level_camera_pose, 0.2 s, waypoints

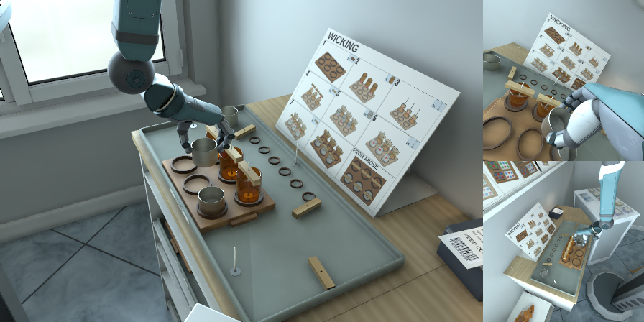R -77 486 732, 0 99 17, 98 -3 21, 47, tips 15 13 124, 21 75 125, 4 76 125. Camera 627, 0 58 81, 100 0 0
R481622433500599517598497521047t500500500i500500500m500500500

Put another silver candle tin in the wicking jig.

R474635436499598518597496525033t500512498i500492499m500495499
